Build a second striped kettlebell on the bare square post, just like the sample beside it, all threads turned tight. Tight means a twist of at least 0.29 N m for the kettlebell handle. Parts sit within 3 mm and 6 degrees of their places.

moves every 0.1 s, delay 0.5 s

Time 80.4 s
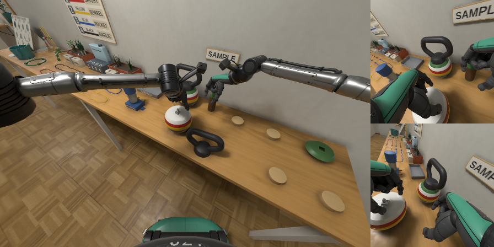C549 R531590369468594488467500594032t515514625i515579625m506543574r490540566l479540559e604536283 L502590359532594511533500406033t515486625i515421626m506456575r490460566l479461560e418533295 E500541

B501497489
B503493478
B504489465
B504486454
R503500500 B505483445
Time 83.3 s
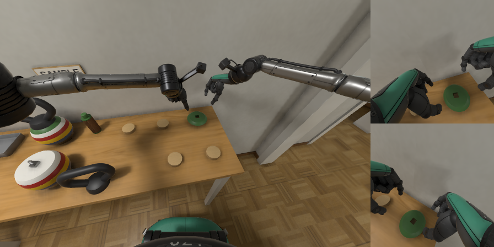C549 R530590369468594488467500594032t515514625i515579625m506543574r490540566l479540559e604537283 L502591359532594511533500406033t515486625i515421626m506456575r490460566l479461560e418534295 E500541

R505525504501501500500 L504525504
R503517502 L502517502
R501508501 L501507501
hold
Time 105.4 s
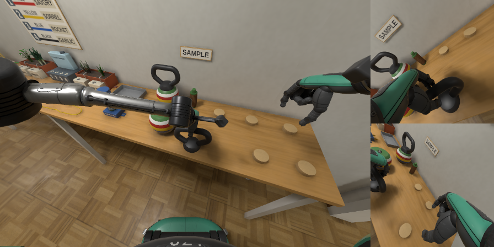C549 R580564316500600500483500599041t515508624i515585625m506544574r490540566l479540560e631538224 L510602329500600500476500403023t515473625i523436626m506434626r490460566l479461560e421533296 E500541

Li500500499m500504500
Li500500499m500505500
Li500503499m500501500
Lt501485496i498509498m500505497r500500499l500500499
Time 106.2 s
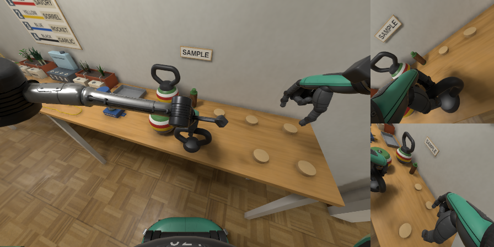C549 R580564316500600500483500599041t515508624i515585625m506544574r490540566l479540560e631538224 L510602329500600500476500403009t515470624i524445625m506447625r490460566l479461560e421533296 E500541

Li496520491
Lr499500497l500500498
Lr499500497l500500498
hold
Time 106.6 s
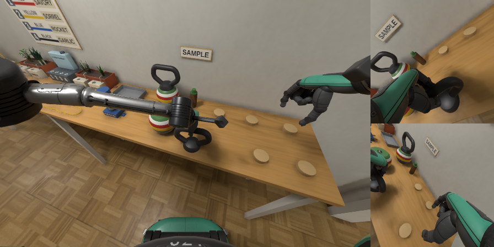C549 R580564316500600500483500599041t515508624i515585625m506544574r490540566l479540560e631538224 L510603329500600500477500403002t514466623i523447625m506451623r491460563l479461557e421533296 E500541

L500496500i496522490r500499498l500499498
L501495500
hold
L500495499t508469486r500499499l500499499
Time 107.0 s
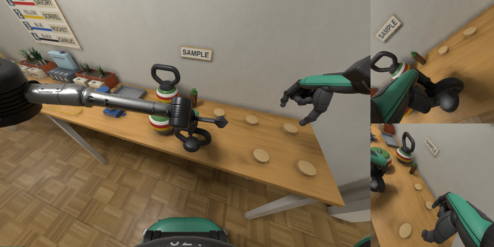C549 R580564316500600500483500599041t515508624i515585625m506544574r490540566l479540560e631538224 L510603329500600500477500403001t513465623i522446626m507451623r490460559l479460554e421533296 E500541

hold
hold
L500489499r500499499
L500480500
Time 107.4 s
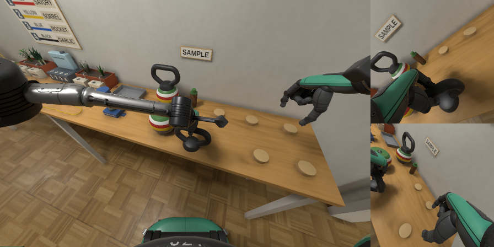C549 R580564316500600500483500599041t515508624i515585625m506544574r490540566l479540560e631538224 L510602329500600500476500403001t512465623i524447626m507450623r490459557l479459552e421533296 E500541

L498469501
L496458502
L494449504e491475493
L492444505e491475492
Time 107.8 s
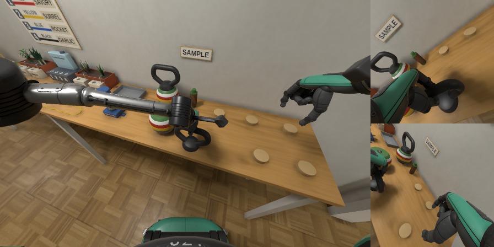C549 R580564316500600500483500599041t515508624i515585625m506544574r490540566l479540560e631538224 L510601329500600500476500403001t513465623i524446626m507451623r490458557l478458551e421532296 E500541

L486446509500499500500t509469486i494523489m498510494e488477490
L481453512500497500500e485482489
L480466513500491500500e490487492
L482479512500485499500m502507497e496492496
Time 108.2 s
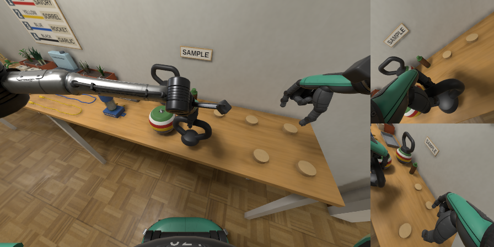C549 R580564316500600499483501599041t515508624i515585625m506544574r490540566l479540560e631538224 L508586330500600500476500403001t513465623i524446626m507451623r490458556l478458551e418526294 E500541

L482489511500482499500e499495498
L480491513500481499500e499496498
L478494514500481499500i493523488m499509494e498497498
L476496514500481499500e500498499
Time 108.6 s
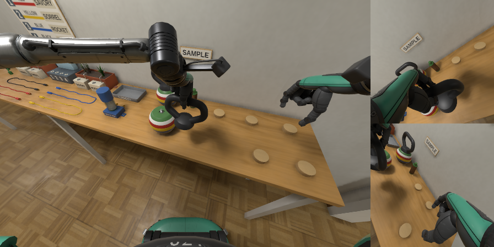C549 R580564316500600500483500599041t515508624i515585625m506544574r490540566l479540560e631538224 L501567335500600500483500402000t514465623i525447626m503452622r490458556l478458551e413518290 E500541

L476496515500481499500e499499499
L476496515500481499500m502505497e500500500
L476496515500481499500e500500500
L476496515500482500500e501499500
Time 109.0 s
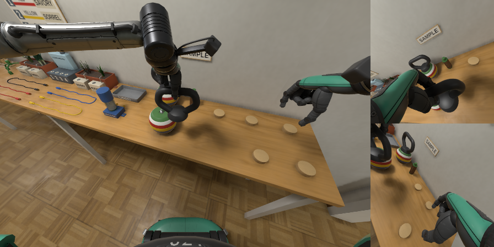C549 R580564316500600500483500599041t515508624i515585625m506544574r490540566l479540560e631538224 L492565341503600500510500401001t514465623i525447626m505451624r490458556l478458551e412517289 E500541

L476496515500482500500e502499501
L476496514500481499500t508470486i494524488m500507496e502499501
L476496514500481499500e502499501
L477496514500482499500e504499502
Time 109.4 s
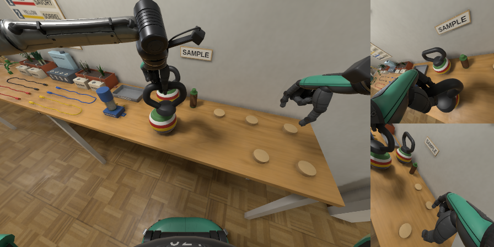C549 R580564316500600500483500599041t515508624i515585625m506544574r490540566l479540560e631538224 L482565348505600500538499408000t514464623i524447625m505452623r490458556l478458551e411517289 E500541

L478496514500482499500e504500502
L479495513500483499500e505500503
L484495510500487500500e504500502
L489496506500492500500e502500501
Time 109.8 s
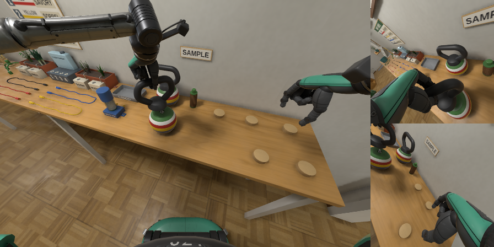C549 R580564316500600500483500599041t515508624i515585625m506544574r490540566l479540560e631538224 L471565355506600501562497422000t515464623i524447625m506452623r490458556l478458551e412517289 E500541

L495496502501496500500e501498500
hold
hold
hold
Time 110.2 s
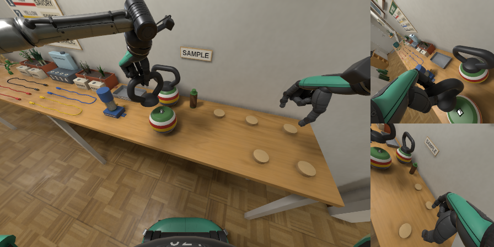C549 R580564316500600499483501599041t515508624i515585625m506544574r490540566l479540560e631538224 L463565361507600501579495439000t515464623i524447625m506452623r490458556l478458551e414518290 E500541

hold
hold
L500495499
L500496498
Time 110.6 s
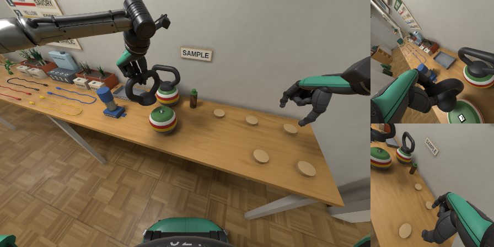C549 R580564316500600500483500599041t515508624i515585625m506544574r490540566l479540560e631538224 L461565362507600502582496442000t515464623i524447625m506452623r490458556l478458551e414518291 E500541

Li494525487
hold
hold
Re500506502 L508499494500498499500
L518503489500496499500
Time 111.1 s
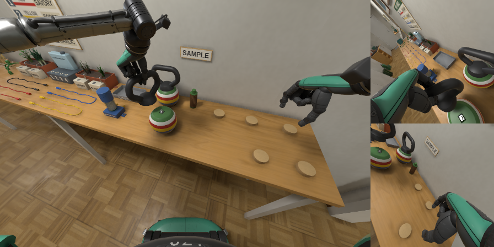C549 R580564316500600499483501599041t515508624i515585625m506544574r490540566l479540560e631538224 L461565362507600502581496442000t515464623i524447625m506452623r490458556l478458551e414518290 E500541

L528508484501494499500
L532508483502493498500
L524511485501494499500i494525487m499505497
L513510491500496499500
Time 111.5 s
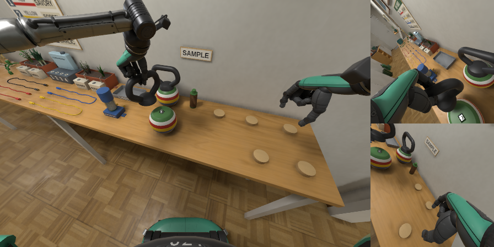C549 R580564316500600500483500599041t515508624i515585625m506544574r490540566l479540560e631539224 L462565362507600502582496442000t515464623i524447625m506452623r490458556l478458551e414519291 E500541

L504505496
hold
hold
hold
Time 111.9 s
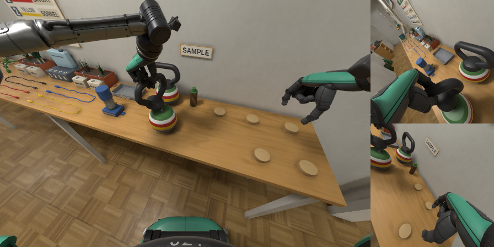C549 R580562316500600500483500599041t515508624i515585625m506544574r490540566l479540560e631538224 L473569355509599505586495450000t515464623i523447625m506452623r490458556l478458551e420520294 E500541

hold
L502499500
L503501500
L502504500t509471487i493526486m500504498
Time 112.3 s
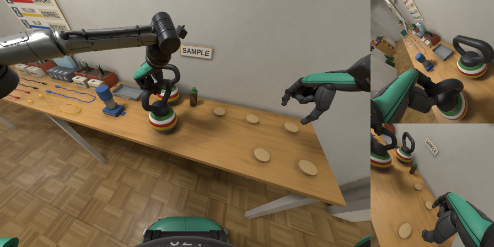C549 R580562316500600500483500599041t515508624i515585625m506544574r490540566l479540560e631538224 L475572354509599505588494452000t515464623i524447625m506452623r490458556l478458551e421521294 E500541

L501506500500501500500
L501509500
L501511501
L501512501
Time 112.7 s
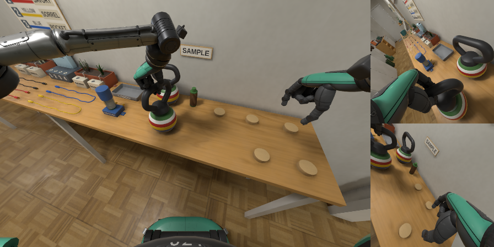C549 R580562316500600500483500599041t515508624i515585625m506544574r490540566l479540560e631538224 L476572354509599505588494452000t514464623i524447625m506452623r490457556l478458551e421521295 E500541

Lt504469485i495517492m499509493
hold
hold
hold
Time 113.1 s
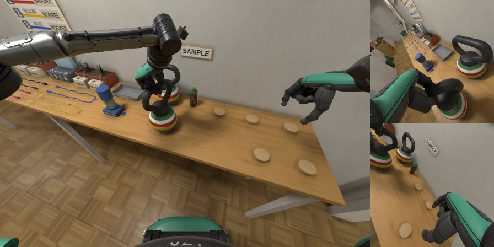C549 R580562316500600500483500599041t515508624i515585625m506544574r490540566l479540560e631538225 L476572354509599505587495451000t515464623i524448625m506453623r490457555l478458551e421522296 E500541

L502505502
L502500502e501497500
L502495502e500495499
L501491501e500495499
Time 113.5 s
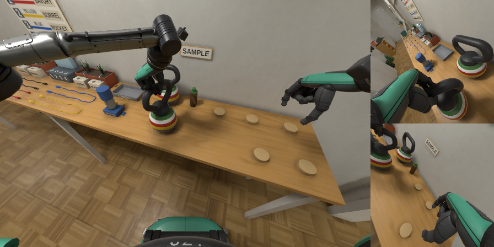C549 R580562316500600500483500599041t515508624i515585625m506544574r490540566l479540560e631538225 L476572354509599505587495452000t515464622i525448625m504454621r490457555l478458551e421522296 E500541

L500490500e498496498
Le499498499
hold
L500496499
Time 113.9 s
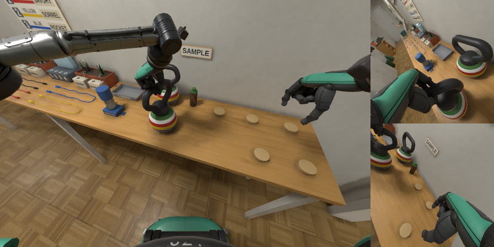C549 R580562315500600500483500599041t515508624i515585625m506544574r490540566l479540560e631538224 L476572354509600504587494451000t514464623i525448625m504454621r490457555l478458551e422520295 E500541

hold
hold
hold
hold
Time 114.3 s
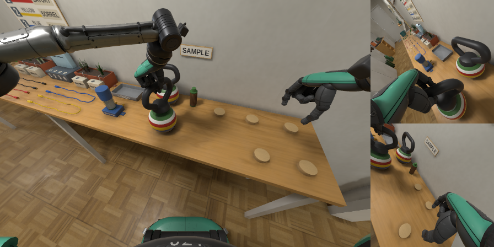C549 R580563316500600500483500599041t515508624i515585625m506544574r490540566l479540560e631538224 L476571354509599504587494451000t514464622i525448625m504453622r490457556l478458551e422520295 E500541

L500498497
L500500497
L500502498
L500502499
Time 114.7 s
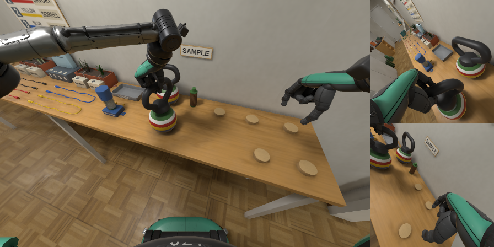C549 R580563316500600500483500599041t515508624i515585625m506544574r490540566l479540560e631538224 L476571354509599504587494451000t514464622i525448625m504453622r490457556l478458551e422520294 E500541

L500502498500499500500
L500502498
hold
hold
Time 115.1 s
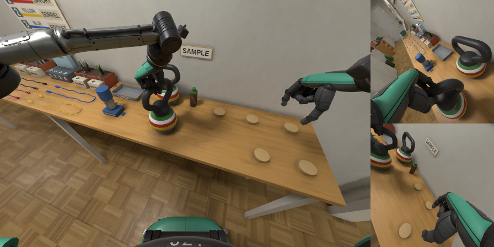C549 R580563316500600500483500599041t515508624i515585625m506544574r490540566l479540560e631538224 L476572354509599504587494451000t514464622i525448625m504453622r490457556l478458551e421521294 E500541

hold
L501500498t503481492i496509496m501507495
Lt501492498i498505499m501502499
Lt500501500i501500500m500499500
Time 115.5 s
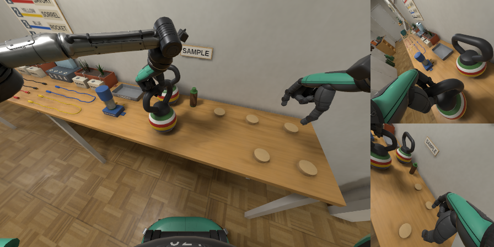C549 R580563316500600500483500599041t515508624i515585625m506544574r490540566l479540560e631538223 L476574354509599504588494452000t514463622i525447625m504453622r490457556l478458551e422522295 E500541

L501500498t500501500i501500499m500499500
Lt500501500i500500499m500499500
Lt500502500i499499500m499498500
Lt500506500i501494500m499493500r500501502l500501501
Lt500512501i499487499m499481501r500502505l500501504
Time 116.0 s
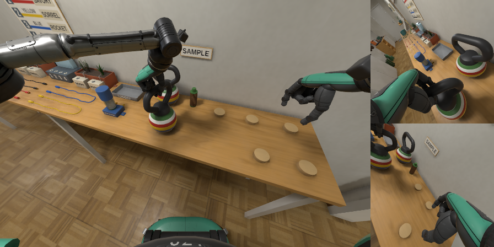C549 R580563316500600500483500599041t515508624i515585625m506544574r490540566l479540560e631538224 L476574354509599505588494452002t514465623i526444626m504452622r490457556l478458551e422522295 E500541

Lt500517501i498481499m501475502l500501503
Lt500519501i499485500m502479502r500501509l501501505
Lt501518501i499483501m503482501r500501509l501501504
Lt501517501i499483501m502484501r499500509l501501504
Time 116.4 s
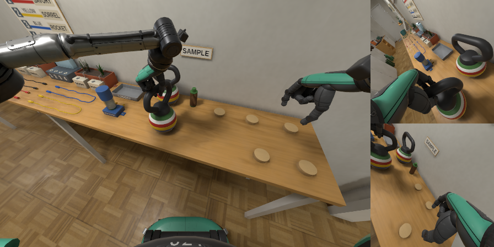C549 R580563316500600500483500599041t515508624i515585625m506544574r490540566l479540560e631538224 L476574354509599505588494452008t514468623i526442626m503448623r490458556l478459551e422522295 E500541

Lt500517500i499484500m501482500l500500502
L499504500t501513500i499484500m500482500r499499505l500500501
Lt500509499i500485498m500485500
Lt500507498r500499503
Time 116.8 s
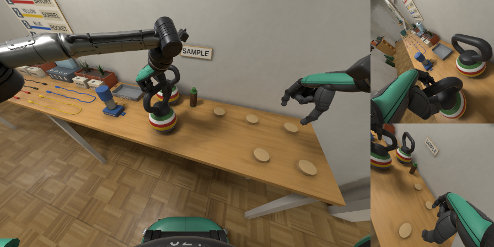C549 R580563316500600500483500599041t515508624i515585625m506544574r490540566l479540560e631538224 L476573354509599505588494452054t515489624i525421625m505421625r490460564l479460557e422522295 E500541

hold
Lt500503499
Lr500498502
hold
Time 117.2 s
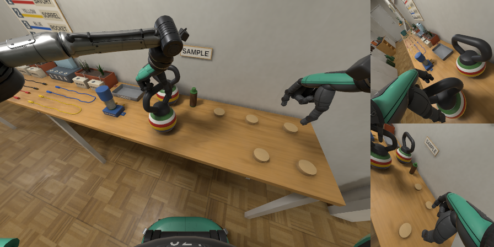C549 R580563316500600500483500599041t515508624i515585625m506544574r490540566l479540560e631538224 L476573354509600504588495452096t515508624i524397625m506398626r489461567l479461559e422522295 E500541

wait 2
Lr501499502
hold
L499503499501500502500t500490502i500502500m500504500r500500501e502496500
L499500498504499509500i500502500m500509500r499500500e511486501
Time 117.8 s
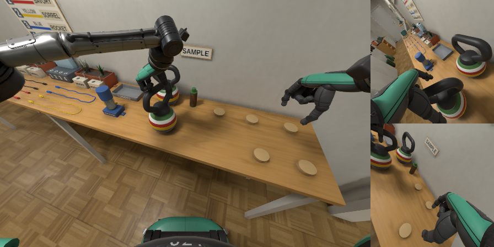C549 R580563316500600500483500599041t515508624i515585625m506544574r490540566l479540560e631538224 L476573354509600504588495452096t515512623i524398626m506394626r490460567l479461559e422522295 E500541

L500497496506499514500t500492501i500501499m500504500e517480501
L500494493506499517500m500504500r500500499e521479500
L498491490506499518500i500496498m500503500e520477498
L495493488506499518500e520478497
L492493488507500517500t500495501i500494499m500501500e519479496
L488494488506499517500t500501500i501492498e517481495
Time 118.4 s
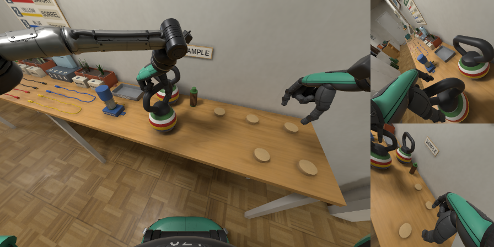C549 R580562315500600499483501599041t515508624i515585625m506544574r490540566l479540560e631538224 L476572352497600509588507453085t515503625i523404627m506401626r490460567l479461559e427516295 E500541

L480495493505499515500t500501500i501498499m500501500e507484494
L464497503502500508500i500502499e488488492
L457499517500501502500
L464500534500502500500i500503500
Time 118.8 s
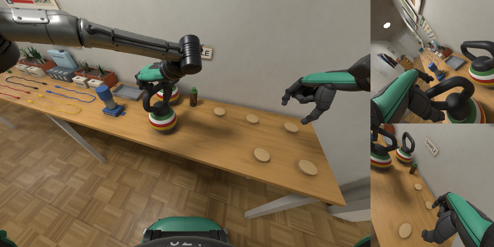C549 R580562316500600500483500599041t515508624i515585625m506544574r490540566l479540560e631538224 L473569348471594519583534455083t515501625i523403627m506403626r490460566l479461559e435507294 E500541

L482500546500502500500t499490502i500501501m500503500r500500499
L508500550500502500500t500484502i500504502m500506500r500500497l500500497
L530500542t501484501i500504501m500507500l501500497
L547500523501502500500t502491500m500504499r500500497
